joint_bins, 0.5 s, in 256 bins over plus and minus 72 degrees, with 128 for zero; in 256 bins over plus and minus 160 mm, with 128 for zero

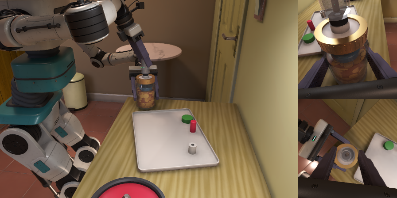R joints 99 32 -84 119 -101 83 62, 454 -41 201, 39 19 -90, 43 -90 0, 52. L joints 27 21 -36 97 80 -63 128, 456 -55 49, 8 -88 -47, -100 -9 0, 83. Torso joints 314. Camera 451 -967 481, 2 90 -44, 100 -2 -1

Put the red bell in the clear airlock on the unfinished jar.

136 137 131 116 138 133 117 72 128 128 128 128 128 128 128 163 127
